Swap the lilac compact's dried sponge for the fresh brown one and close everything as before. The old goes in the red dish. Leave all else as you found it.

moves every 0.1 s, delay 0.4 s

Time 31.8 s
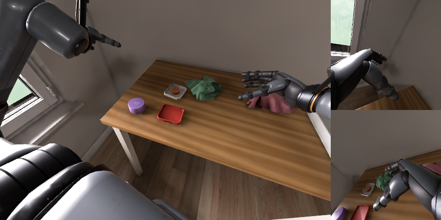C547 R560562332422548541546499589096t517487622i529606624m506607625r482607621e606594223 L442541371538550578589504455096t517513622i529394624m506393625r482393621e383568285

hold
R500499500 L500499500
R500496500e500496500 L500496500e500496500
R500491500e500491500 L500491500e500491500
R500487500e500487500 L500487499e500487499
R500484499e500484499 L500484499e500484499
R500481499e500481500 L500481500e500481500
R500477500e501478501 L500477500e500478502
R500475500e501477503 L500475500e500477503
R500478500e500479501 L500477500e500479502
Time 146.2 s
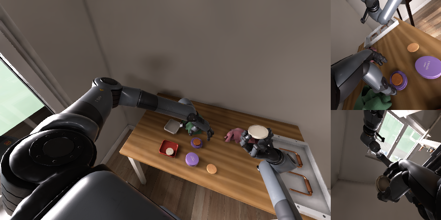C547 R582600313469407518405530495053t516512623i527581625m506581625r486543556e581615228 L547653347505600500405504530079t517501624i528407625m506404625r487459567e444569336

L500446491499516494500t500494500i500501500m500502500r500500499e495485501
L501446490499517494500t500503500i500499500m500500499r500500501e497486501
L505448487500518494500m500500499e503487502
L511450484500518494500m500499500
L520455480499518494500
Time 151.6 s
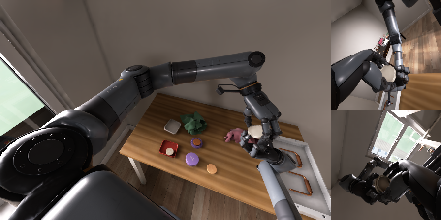C547 R582600313469407518405530495056t517510624i527583625m506583625r486543556e581615228 L580595313530593480475528593053t517489623i527420625m506420624r487458557e475560336

Rr500499506
Rr500500504 Lt501491500i500504500r500499500
Rr500500503
L498495501
L494486503t501490499m500505499
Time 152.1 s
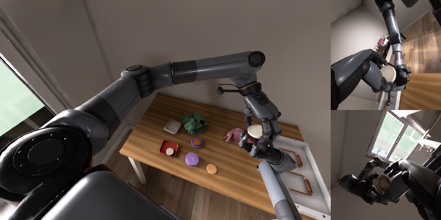C547 R582600313469407519405530495073t516502624i528591625m506591625r487540563e581615228 L579595313530593480475527593053t517489623i527420625m506420624r486458556e475560336

L484487510500496501500e482493505
Re499501500 L472498520500490503500t501489499i500505499e465494508
L462509527500486505500e454497507
L458516530500484506500t500490499e451499504
L459521531500483506500t500491500i500504500e455497501
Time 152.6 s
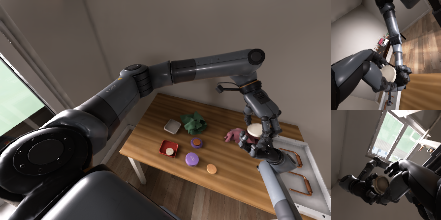C547 R582600313469407519405530495074t516501624i528591625m506592625r487540566e581615228 L578592314530593481475527593053t517489623i527420625m506420624r486457556e471558337

L463527529500482507500
L469533526500481508500
L475540523500480508500t501490500
L482546520500480508500t501489499i500505499
L489551516501480508500e492504498
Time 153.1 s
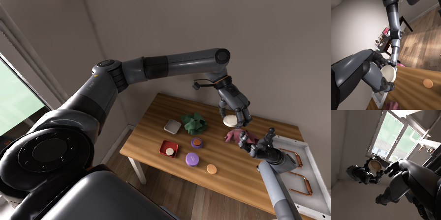C547 R582600312469407519405530495074t516501624i528591625m506592625r487541566e581615228 L558599330526596489447524582053t517489623i527420625m506420624r486457556e447557338

L495554512501480507500e498506499
L499554510501481507500e505510500
L501555509501482507500e509513500
L501554509501482507500e512514500
L501553507501483506500e512516499
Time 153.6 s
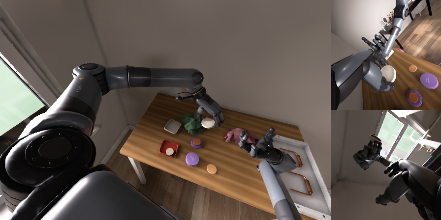C547 R582600312469407519405530495074t516501624i528591625m506592625r487541566e581615228 L547623341514599496418514556053t517489624i527420624m506420624r486457556e439560337

L501551506502486504500e513520498
L501544504502491503500e512519497
L501534501501495502500t501491500i500504500e511515497
L501522500
L500510500
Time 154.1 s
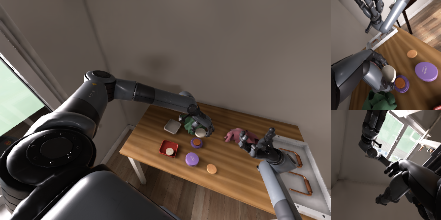C547 R582600312469407519405530495074t516501624i528591625m506592625r487541566e581615228 L547652346502600499404503526053t517489623i527420624m506420624r486457556e444568336

L500502500t501489500i500505500
L500500500500499500500
L500500500
hold
hold
